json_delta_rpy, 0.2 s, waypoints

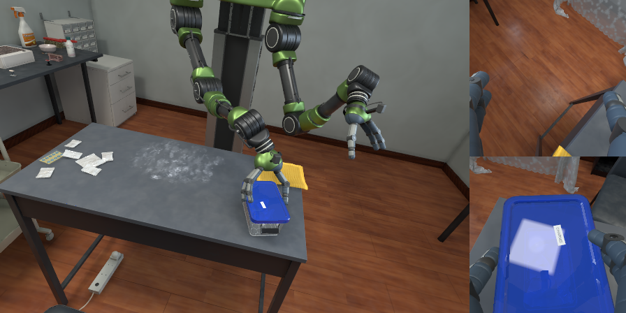R 726 285 89, 66 16 -73, 34 -93 11, 106, tips 0 -62 145, 12 54 147, -12 67 145. L 559 559 238, 47 44 -77, 68 -73 0, 126, tips 0 75 145, 12 -74 147, -12 -74 147. Camera 1318 229 609, -83 -9 -55, -19 97 14

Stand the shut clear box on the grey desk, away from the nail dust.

{"right": {"position": {"x": 0.0, "y": 0.8, "z": -4.6}, "rotation": {"roll": 0.1, "pitch": 0.0, "yaw": 0.2}, "grip": 0.70, "thumb": {"thumb_x": 0.0, "thumb_y": 11.3, "thumb_z": 2.1}, "index": {"index_x": 0.0, "index_y": -3.2, "index_z": 1.0}, "middle": {"middle_x": 0.0, "middle_y": -14.6, "middle_z": 3.1}}, "left": {"position": {"x": -0.2, "y": -0.1, "z": 0.2}}}
